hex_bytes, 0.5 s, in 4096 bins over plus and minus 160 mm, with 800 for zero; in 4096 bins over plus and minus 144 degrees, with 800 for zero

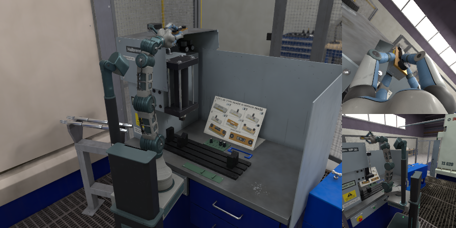R 17 231 1603, 51 -11 85, 86 0 -52, 33, tips 0 -26 157, 21 0 158, 0 26 157, -27 0 164. Base. Camera 1034, -2 42 91, 100 4 0

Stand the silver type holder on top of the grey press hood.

8FF4395888AD82A81CE27800800800800800800800800800800800800800800800
